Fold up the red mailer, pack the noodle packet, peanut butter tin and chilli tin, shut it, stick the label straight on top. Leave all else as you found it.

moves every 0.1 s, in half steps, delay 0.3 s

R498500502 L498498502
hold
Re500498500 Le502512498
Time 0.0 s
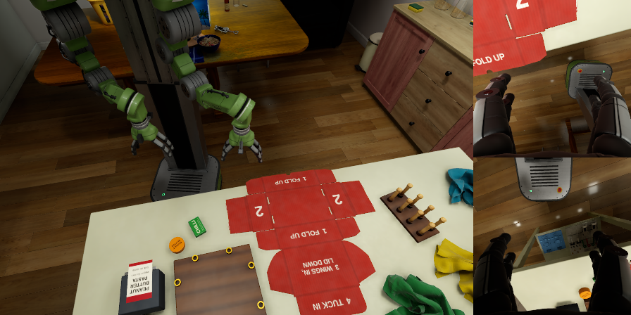C552 R410698413500600500600500492126t518426647i518574647m482574647r482426647e358652468 L501699405500600500400500508126t518574647i518426647m482426647r482574647e454656463

hold
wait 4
B500504501
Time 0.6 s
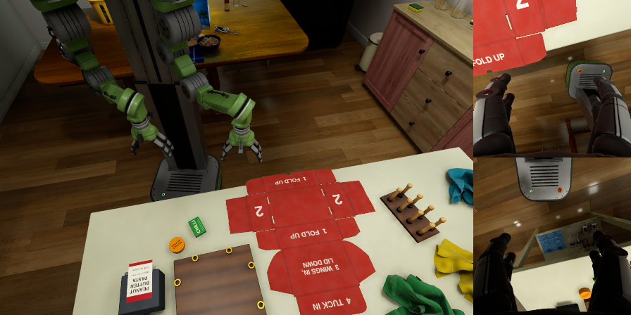C552 R410698413500600501600500492126t518426647i518574647m482574647r482426647e358652468 L501698405500600500400500508126t518574647i518426647m482426647r482574647e454657462

B500510502
B500518504
B499524505
B499530506
B499536507
B499542509
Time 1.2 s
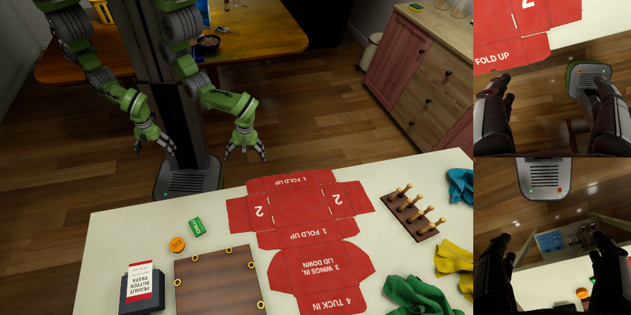C552 R414698413500600500600500493126t518426647i518574647m482574647r482426647e362652468 L506698405501600500400501507126t518574647i518426647m482426647r482574647e458657462

B499546510
R502498502 B498550511
B498555512
B498559513
B499561513
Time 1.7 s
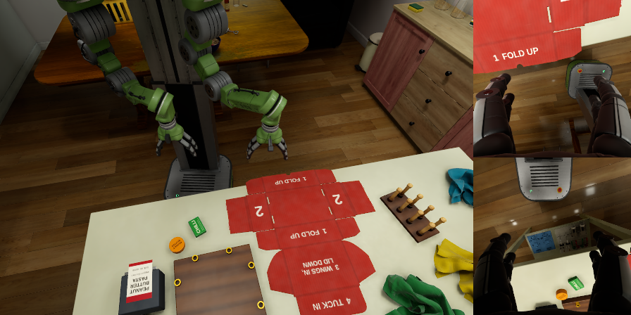C552 R438698413500600501600500496126t518426647i518574647m482574647r482426647e382652466 L529698408500600500400500504126t518574647i518426647m482426647r482574647e478657463

B498564513
B498566514
B498566514
B498566514
B498566514
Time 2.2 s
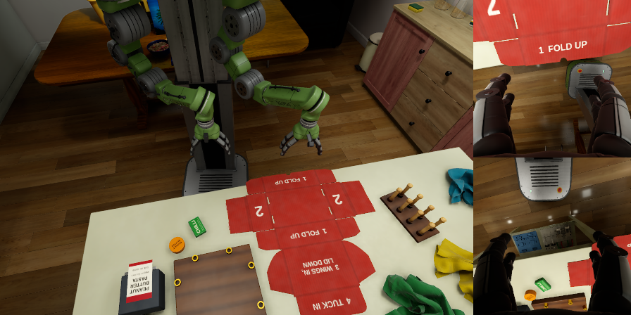C552 R473698413500600501600500501126t518426647i518574647m482574647r482426647e414652464 L565698412500600500400500499126t518574647i518426647m482426647r482574647e510657466

B498565514
B498563514
B498561513
B498557512
B498554511
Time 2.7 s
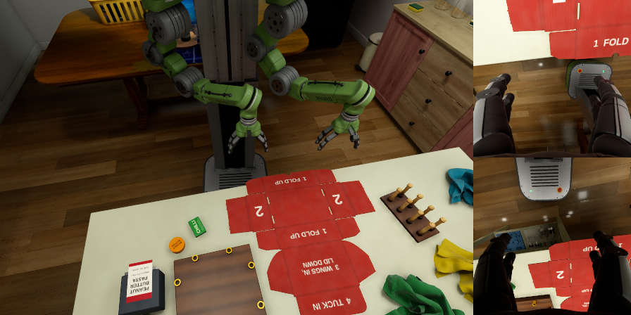C552 R511698416500600500600500506126t518426647i518574647m482574647r482426647e449652463 L603699420500600500400500494126t518574647i518426647m482426647r482574647e545657470

B499549511
B499545510
B499539508
B499533507
B499527506
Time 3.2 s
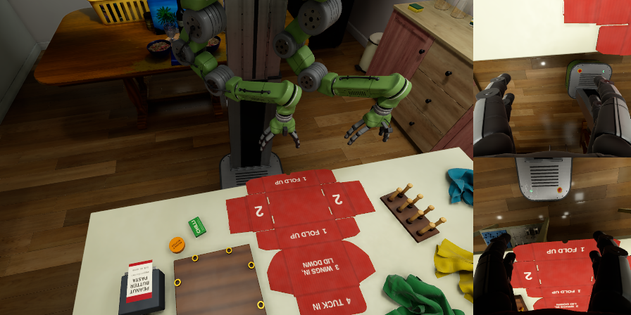C552 R542698420500600500600500510126t518426647i518574647m482574647r482426647e479652464 L634699427500600500400500490126t518574647i518426647m482426647r482574647e575657475

B499521505
B500515503
B500508501
hold
hold
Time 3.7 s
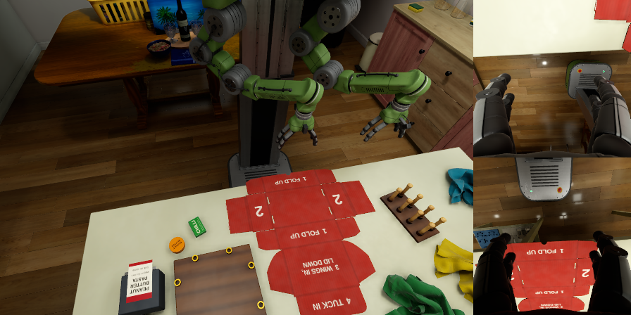C552 R559698422500600500599500512126t518426647i518574647m482574647r482426647e496652466 L650699432500600500401500488126t518574647i518426647m482426647r482574647e592657479

hold
hold
hold
hold
hold
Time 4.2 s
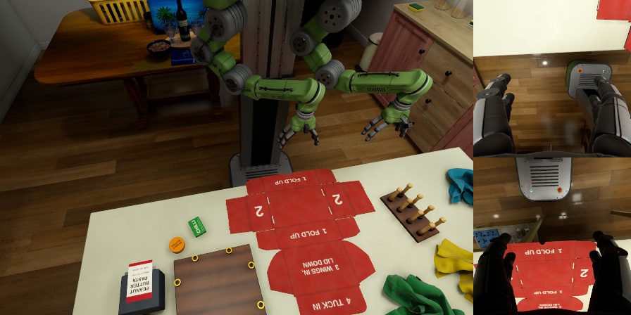C552 R559698422500600500599500512126t518426647i518574647m482574647r482426647e498652466 L651698432500600500401500488126t518574647i518426647m482426647r482574647e594657479

hold
hold
hold
hold
hold
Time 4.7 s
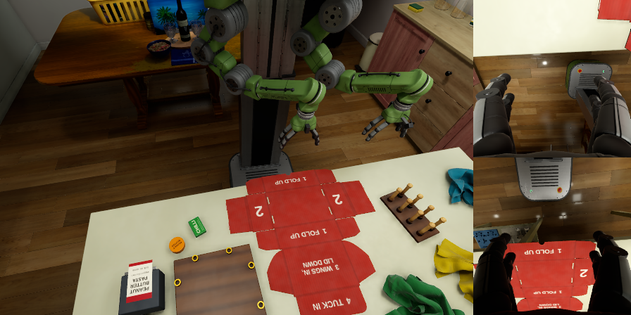C552 R560698422500600500599500512126t518426647i518574647m482574647r482426647e499652466 L651699432500600500401500488126t518574647i518426647m482426647r482574647e594657479

hold
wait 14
R493498495t500503500i500498500m500498500r500502500 L493498497500508500500t500497500i500503500m500503500r500497500
R488498488500500498500t500508500i500492500m500492500r500508500 L488496490498518500500t500492500i500509500m500509500r500491500e496494503
R480496479t500512500i500488500m500488500r500512500 L478494479496534499500t500488500i500512500m500512500r500488500e494496503
R475494470499500496500t500510500i500489500m500489500r500511500 L471494470496548499500t500490500i500511500m500511500r500489500
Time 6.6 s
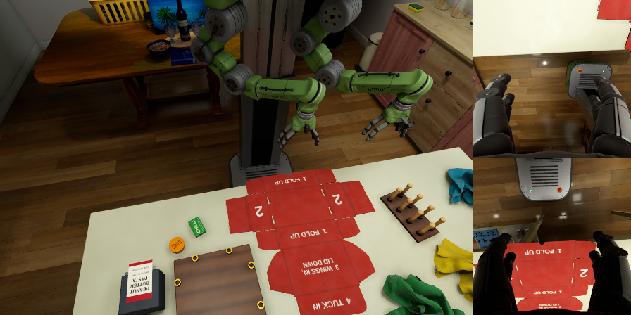C552 R560698422500600500599500512126t518426647i518574647m482574647r482426647e498652466 L651699432500600500401500488126t518574647i518426647m482426647r482574647e594657479

R470494464t500508500i500489500m500489500r500510500 L466494465496556499500t500492500i500511500m500511500r500489500
R467492461497498496500t500505500i500489500m500489500r500511500e497510494 L466490463496558499500t500494500i500511500m500511500r500489500
R467494461497498496500t500505500i500489500m500489500r500511500 L466492463496558499500t500495500i500511500m500511500r500489500e496500499
R469494460499500496500t500506500i500489500m500489500r500511500 L466492463494560499500t500494500i500511500m500511500r500489500e498496498
R469492460499500496500t500507500i500489496m500489496r500511496 L466490463494560499500t500493500i500511495m500511495r500489495
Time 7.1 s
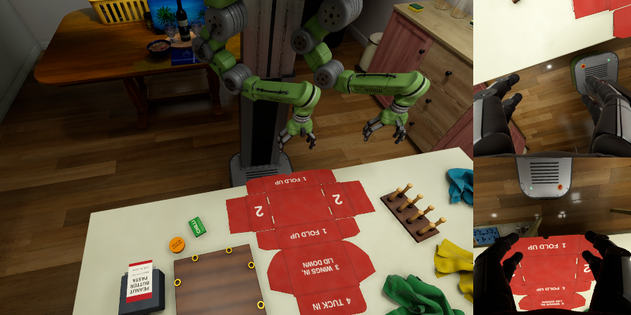C552 R555697416502600500599498512102t518440647i518559647m482559647r482441647e497651465 L646698426500600498402501520103t518560647i518441647m482441647r482559647e593657479

R467494461497500496500t500508499i500489491m500489491r500511491 L466494463494560499500t500492499i500511490m500511490r500489490
R469492460497500496500t500508499i500488485m500488485r500512486 L466492463496560499500t500491499i500512485m500512485r500488485
R469492460497500496500t500509496i500490488m500490488r500511488 L466492463496558499500t500491495i500510488m500510488r500490488
R469492460t500509492i500497493m500497493r500504493 L466492463494558499500t500491492i500504494m500504494r500496494
R467494461499498496500t500509489i500497498m500497498r500503497 L466492463494560499500t500491488i500502498m500502498r500498498
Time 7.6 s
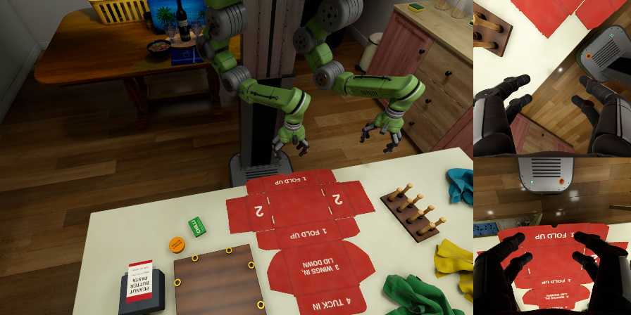C552 R547695405506600500599494513074t518451647i518540643m482540643r482459643e496652464 L637696416499600493426504568073t518549647i518460642m482460642r482540642e593658478

R467494461t500510490i500501500m500501500r500499500 L466492463494560499500t500489491i500502499m500502499r500498499
R467494461497500496500t500509498i500493497m500493497r500506497e500500490 L466494463496560499500t500491499i500510497m500510497r500490497e504490485
R469492460t500497503i500499499m500499499r500501499 L466492463493558497500t500502501i500501500m500501500r500499500
R470492462497500496500t500498499 L466490463493558497500t500501496i500498501m500498501r500502501
R470492462497498496500t500501494r500498501 L466492463493560497500t500500495i500496501m500496501r500504501
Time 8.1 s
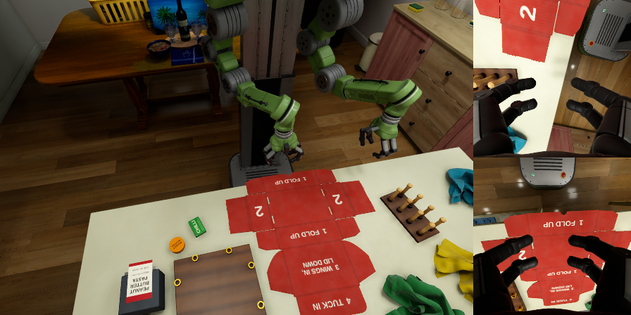C552 R539694394509600499599491514049t518466635i518531631m482531631r482469631e497651460 L628694405497599490471508595048t518533634i518470631m482470631r482530631e594659474

R469492460495500497500t500505497i500494499m500494499r500506499 L466492463493560497500t500498497
R469494460495500497500t500500498i500501500m500501500r500499500 L466492463491560497500t500499499i500499500m500499500r500501500
R469494460t500501498i500497499m500497499r500503499 L468492463491558497500
R469492460497500496500i500503501m500503501r500497501 L468492463491558497500
R469492460497500496500t500501499 L466492463493558497500
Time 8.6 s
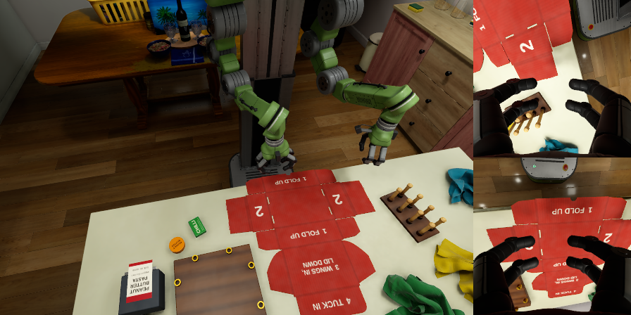C552 R532692384513599497598488515043t518469632i518529630m482529630r482472630e496650455 L620692395493599488524513596044t518531631i518471630m482471630r482529630e594658469

R468492463 L466492463493560497500
R470492462496498499500 L466492463493560497500
R469492460495500497500r500499500 L466490463491560497500
R469494460497500496500 L468492465491558497500
R470494462497500496500 L468492465491556497500
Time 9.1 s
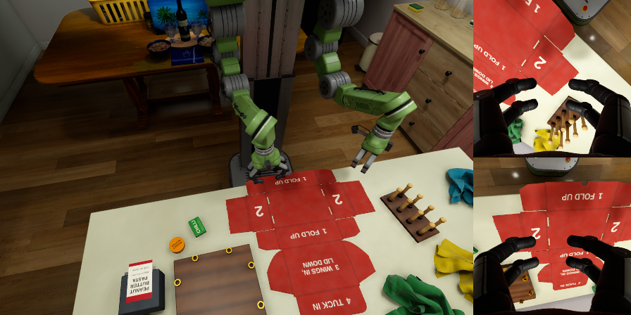C552 R524691373515599495598486515043t518470630i518529631m482529631r482471631e496649448 L611691385489599487570517570044t518530631i518470630m482470630r482530630e595658461

R472492466 L470492466493552497500
R478494475498500498500 L476494476495540497500
R485496484498500498500 L483496484496526499500
L493496495498514500500
L498496500
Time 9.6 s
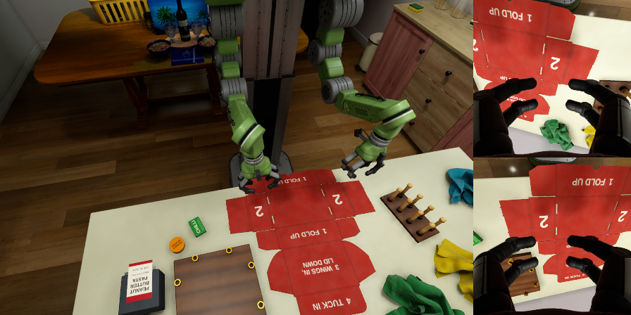C552 R516689363518598493597483516043t518470631i518529631m482529631r482470631e494647441 L603689375485598487595518525044t518530631i518470630m482470630r482530630e595657453

Le499490504
R500498502
hold
hold
R498508502e502508498 L498508502e500508500
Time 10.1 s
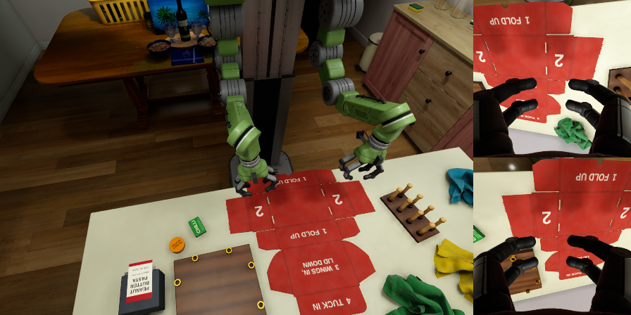C552 R515689360519598492597482516043t518470631i518529631m482530631r482470631e494647439 L600689373484598488598518512044t518530631i518470630m482470630r482530630e595657450

R498524502e502520498 L498524502e500522502
R500540502e500532500 L500540502e498534502
R500540502e500534500 L500540502e500536502
R500532502e500532498 L500532502e500534500
R498528502e500530498 L500528502e500532500
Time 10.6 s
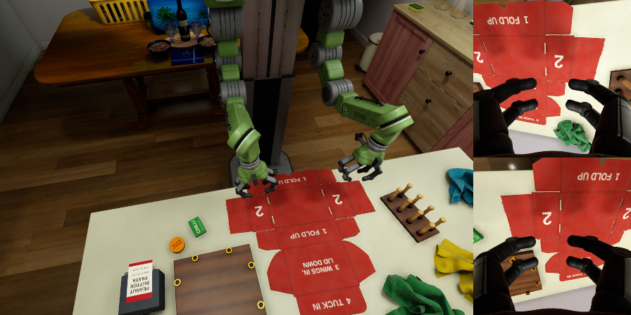C552 R515692360519598492597483516043t518470631i518530631m482530631r482470631e494649439 L600692373484598488598518513044t518530631i518470630m482470630r482530630e595658451

R498528502e500530498 L500528502e500530498
R500526502e500530498 L498526502e500530500
R500524502e502530498 L498524502e502530498
R500516502e501526496 L498516502e501524496
Re499512496 Le500510498
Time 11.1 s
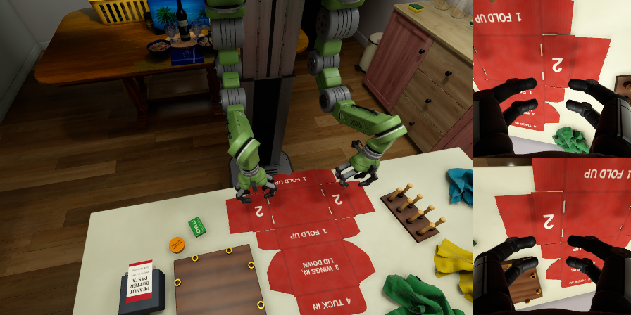C552 R515701360519598492597483516043t518470631i518530631m482530631r482470631e494657440 L601701373484598488598518513044t518530631i518470630m482470630r482530630e595667451

Re501502496 Le502502498
L500498502
hold
hold
R498506511 L498506511
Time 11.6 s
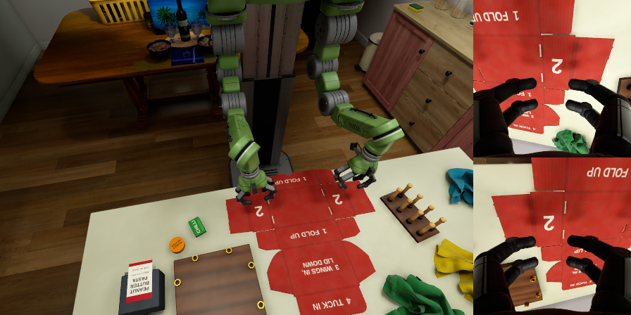C552 R515704360519598492597482516043t518470631i518530631m482530631r482470631e494662439 L600704373484598488598518513044t518530631i518470630m482470630r482530630e595671451

R496516523502500500500 L496516523
R495534543504500501500 L495532543504500499500
R492548562506500501500 L492548562506500501500
R492558574508500501500 L490558575506500501500
R491562579508500501500 L489562579506500501500
